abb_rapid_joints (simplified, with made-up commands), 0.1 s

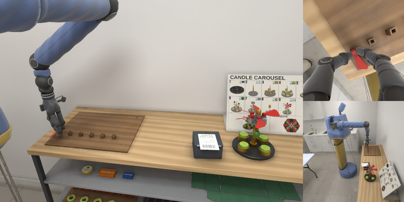R joints 90 -8 -123 98 -58 -5 -60, 555 221 50, 0 0 -100, -28 -96 0, 25, tips 0 -13 176, 15 15 177, -15 54 178. Torso joints 905. Base. Camera -92 -703 638, 80 43 -41, 45 -89 -5
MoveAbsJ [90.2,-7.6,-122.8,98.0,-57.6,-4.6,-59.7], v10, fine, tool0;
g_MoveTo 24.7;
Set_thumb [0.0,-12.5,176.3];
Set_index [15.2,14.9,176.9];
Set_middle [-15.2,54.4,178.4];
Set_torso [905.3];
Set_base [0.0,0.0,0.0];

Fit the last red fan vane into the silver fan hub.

MoveAbsJ [91.6,-6.6,-121.4,99.7,-58.7,-3.9,-57.8], v100, fine, tool0;
g_MoveTo 20.7;
Set_thumb [0.0,-9.6,175.4];
Set_index [15.2,12.4,176.0];
Set_middle [-15.2,54.2,178.0];
